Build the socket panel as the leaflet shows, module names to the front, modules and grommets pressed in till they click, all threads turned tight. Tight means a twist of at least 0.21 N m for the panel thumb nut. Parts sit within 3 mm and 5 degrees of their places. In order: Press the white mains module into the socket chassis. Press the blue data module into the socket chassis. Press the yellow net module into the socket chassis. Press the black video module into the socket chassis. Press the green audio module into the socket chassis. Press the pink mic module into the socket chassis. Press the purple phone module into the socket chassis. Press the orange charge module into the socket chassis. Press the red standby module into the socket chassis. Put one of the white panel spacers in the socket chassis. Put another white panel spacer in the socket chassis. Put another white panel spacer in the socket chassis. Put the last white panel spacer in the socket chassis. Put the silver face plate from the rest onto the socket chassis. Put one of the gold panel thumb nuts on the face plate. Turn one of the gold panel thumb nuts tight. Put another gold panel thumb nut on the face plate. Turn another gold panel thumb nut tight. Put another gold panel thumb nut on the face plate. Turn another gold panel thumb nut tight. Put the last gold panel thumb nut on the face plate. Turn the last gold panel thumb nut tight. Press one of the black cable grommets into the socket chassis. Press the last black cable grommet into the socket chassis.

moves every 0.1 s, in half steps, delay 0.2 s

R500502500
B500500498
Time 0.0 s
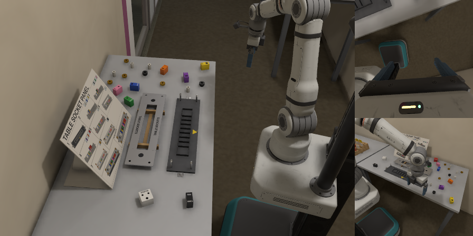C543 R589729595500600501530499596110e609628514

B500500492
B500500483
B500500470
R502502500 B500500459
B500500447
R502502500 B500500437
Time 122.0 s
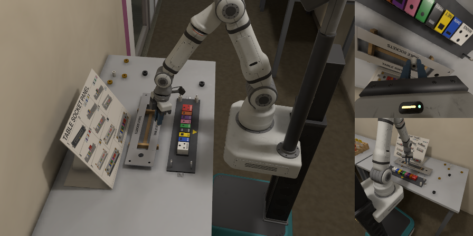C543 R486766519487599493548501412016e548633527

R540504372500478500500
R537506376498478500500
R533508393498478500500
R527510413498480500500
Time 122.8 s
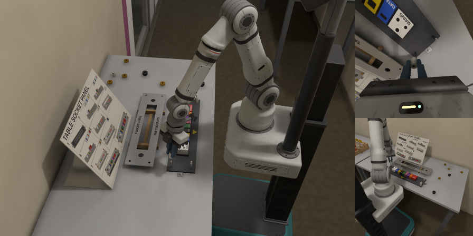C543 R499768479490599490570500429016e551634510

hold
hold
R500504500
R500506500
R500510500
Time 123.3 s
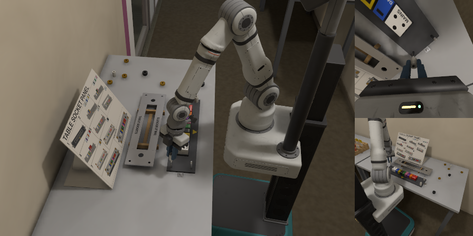C543 R499769479489599489571500430016e551634509

R500512500
R500514500
R500514500
R500514500
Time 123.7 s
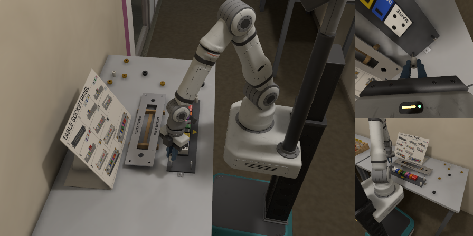C543 R499770479489599489571500430016e549635509

R500514500
R500514500
R500514500
R500514502
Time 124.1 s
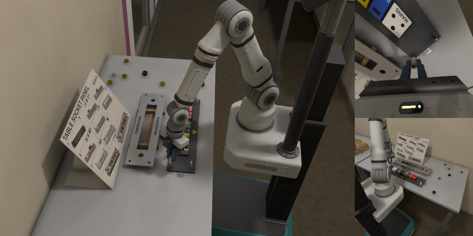C543 R499773479489599489571500430016e547636508

R500514502
R500514500
R500514500
R500514500
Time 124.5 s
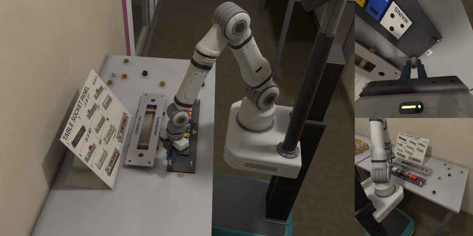C543 R499775479489599489571500430016e546637507

R500514500
R500514500
R502514500
R502514500
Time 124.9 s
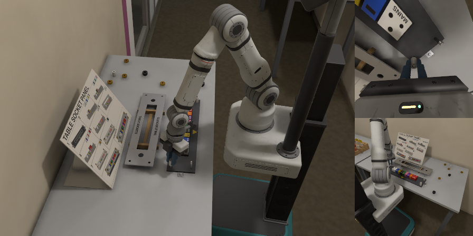C543 R499778479489599489571500430016e543639505

R500514500
R500514500
R500512500
R500508500
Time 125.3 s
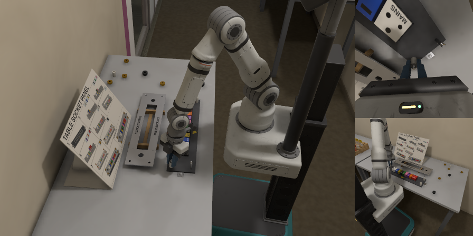C543 R499781479489599489571500430016e542640504

hold
R500504500
hold
R500504500500500500515
hold
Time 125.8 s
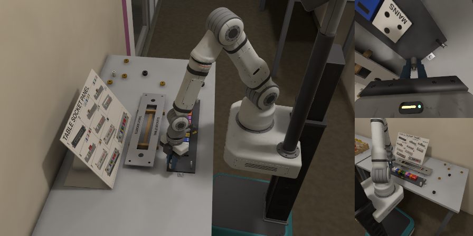C543 R499781479489599489571500430016e541640504

hold
hold
R500500500
R500486500
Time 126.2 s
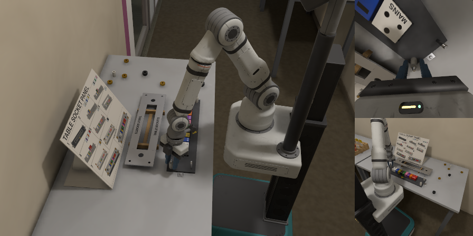C543 R499782479489599489571500430031e541641504

R500466500
R500446504500502500500
R497438510500504500500
R479448540498510502500
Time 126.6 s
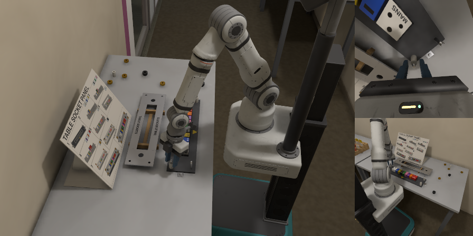C543 R499775479489599489571500429031e546637507

R463466574498518502500
R447484602498520502500
R440490614498520502507
R439494622500518504500
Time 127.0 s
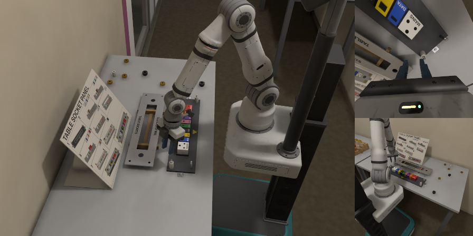C543 R492767492487599489563499422031e550633516

R439498623500518504500
R439502623500516502500
R437502623500516502500
R437502623500516502500
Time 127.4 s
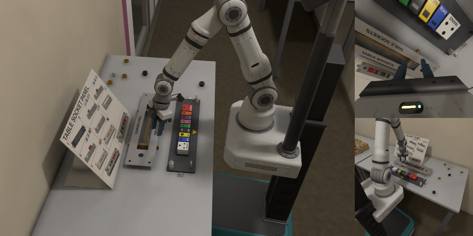C543 R480765517484598489553499415038e545635527

R439504623502516502500
R439506623502516502500
R437506623502516504500
R436506625500516504500
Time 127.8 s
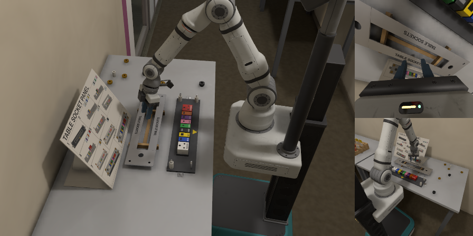C543 R467765542482598491543500410038e538639538

R439508623500516504500
R439508623500516502500
R437508621502516502500
R437508623502516502500
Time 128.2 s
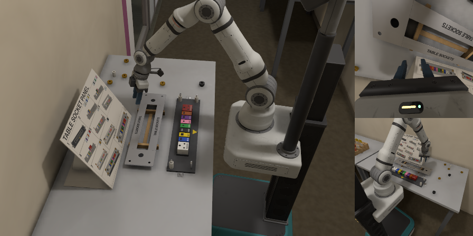C543 R454766568479597492533500405038e531646550

R439510622500516504500
R439510622500516504500
R439510622502516504500
R437512623502518504500
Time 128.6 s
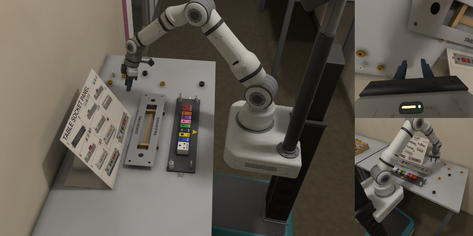C543 R442767593476597494522499402038e523657563

R439514623502518504500
R439516620500518504500
R442516614500518504500
R450518597502518504500
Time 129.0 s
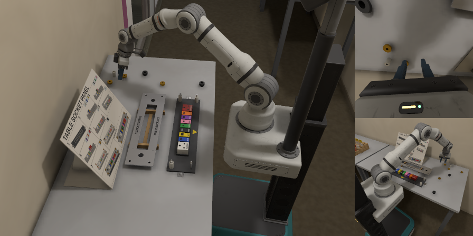C543 R429770619474597497510500400038e516674576

R461518576502516502500
R474516549502512502500
R484516528502510502500
R492510513
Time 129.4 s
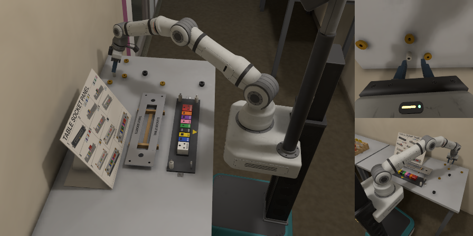C543 R421773635473596500499500400038e511693584

hold
R500502500500500502500
hold
hold
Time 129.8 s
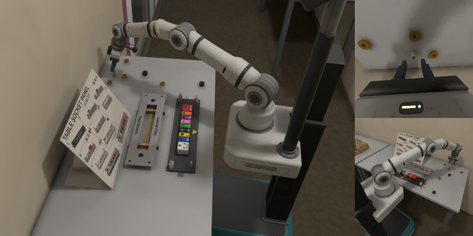C543 R420774637472596501496500400038e511695585

R500518498
R500534498
R500542498
R500538500500500500463
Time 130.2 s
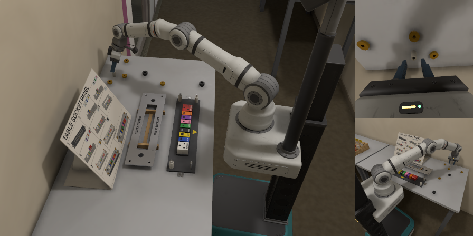C543 R420777636471596501496500400038e511696585

R500528500
R500518500
R500508500
hold
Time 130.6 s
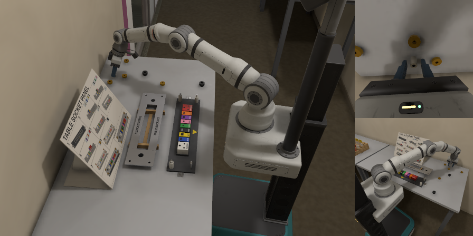C543 R420783637471596501496500400028e510700585

hold
hold
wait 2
R500486498500498500500
R503474492500494500500
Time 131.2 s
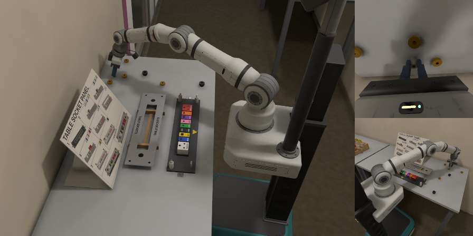C543 R420783637471596501496500400017e510700585

R518466468500482500500
R538470440500468500500
R555472412500462500500
R565476393500462500500
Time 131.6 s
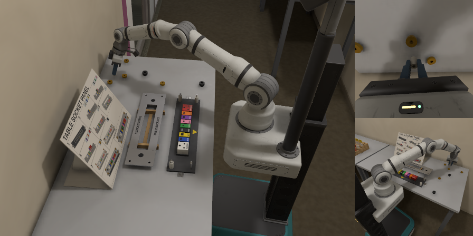C543 R423777630471596498508500400017e512689583

R571482384500464500500
R573484382498464498500
R573486384498466498500
R573488384498466498500
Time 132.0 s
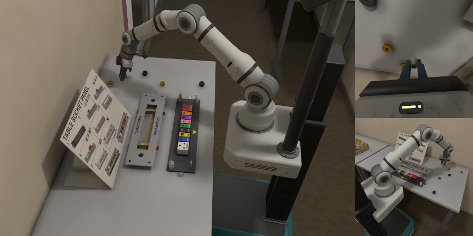C543 R437773608472596491534501406017e520666572

R573490382498468500500
R573490382500468500500
R573492384500468498500
R571492382498468498500
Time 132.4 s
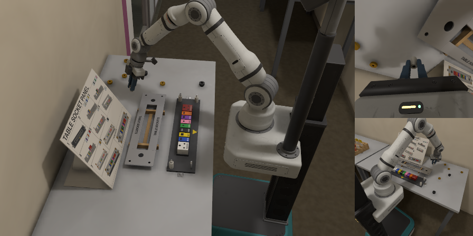C543 R452770584475596485554501416017e528652561

R571494382498470498500
R573492384498470500500
R573494384500468500500
R573494384500468500500
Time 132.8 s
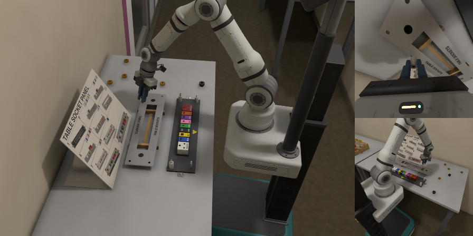C543 R467768560479596481571501430017e536642550

R573496384498470498500
R573496384498470498500
R573496384498468500500
R571498384498468500500
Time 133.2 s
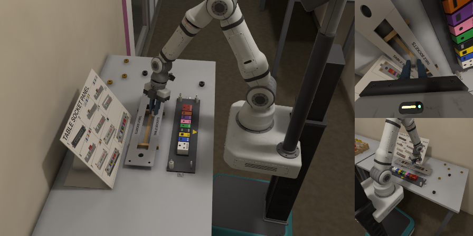C543 R482767536484596477585501447017e544636539

R573498384498468500500
R573498384500468500500
R573500384500466500500
R573502384498466498500
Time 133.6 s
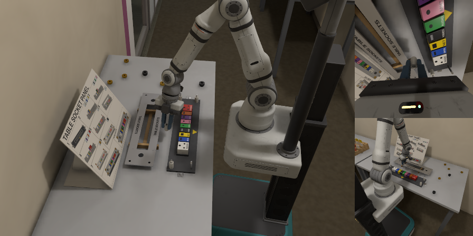C543 R497766512490596474595502468017e552632529

R570504386498466498500
R568504389498464500500
R558506404498466500500
R546510423498468498500
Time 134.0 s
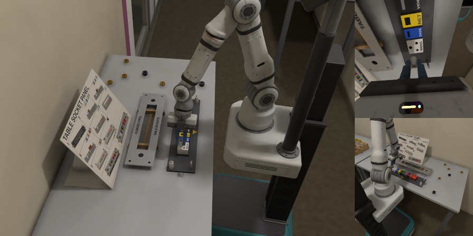C543 R512767489497596473600501492017e558630519

R530512449498474498500
R516512470498480500500
R507508489
hold
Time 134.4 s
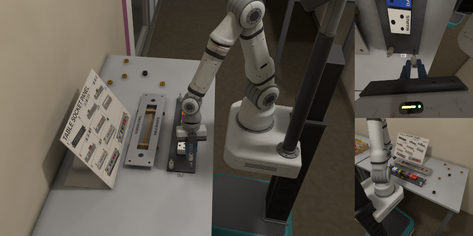C543 R519768477502596472599501511017e557631514

R498502500500500500500
R498502500
hold
hold
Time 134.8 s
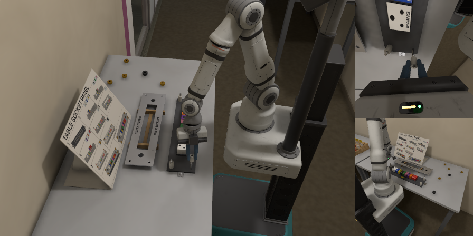C543 R519769477503596472599501513017e557631513

R500504500
R500508500
R500512500
R500514500
R500514500
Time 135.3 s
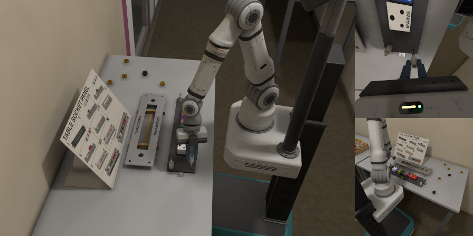C543 R519770477503596472599501513017e556632513

R500514500
R500514500
R500514500
R500514500
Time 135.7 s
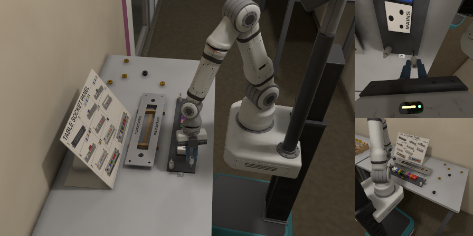C543 R519772477503596472599501513017e553633511

R500514500
R500514500
R500514500
R500514500
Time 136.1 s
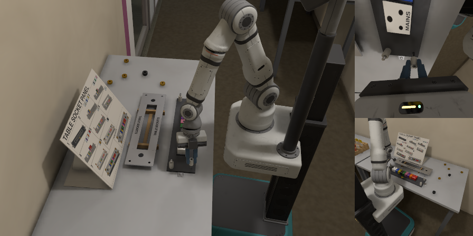C543 R519775477503596472599501513017e551634510

R500514500
R500514500
R500514500
R500514500
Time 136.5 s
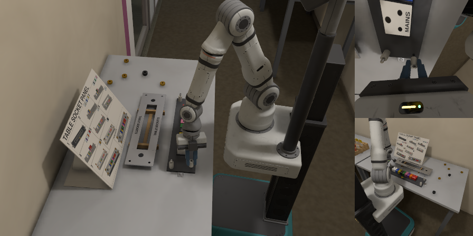C543 R519777477503596472599501513017e549635509

R500516500
R500516500
R500514500
R500514500
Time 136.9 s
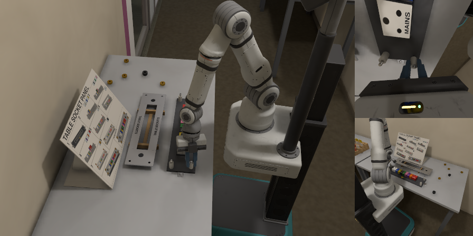C543 R519780477503596472599501513017e546637508

R500512500
R500508500
R500504500
hold
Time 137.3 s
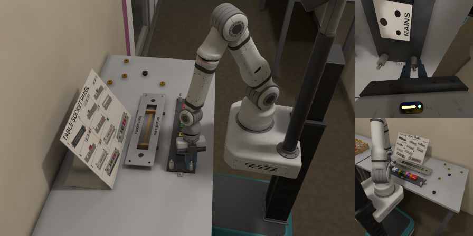C543 R519782477503596472599501513017e544638507

R500502500
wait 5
R500502500500500500514
hold
hold
hold
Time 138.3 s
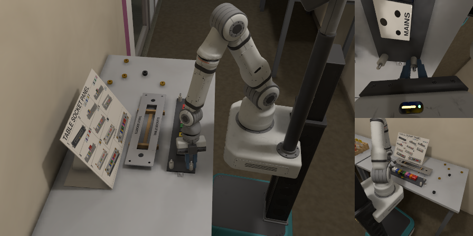C543 R519782477503596472599501513019e544638507

hold
R500496500
R500486500
R502468500
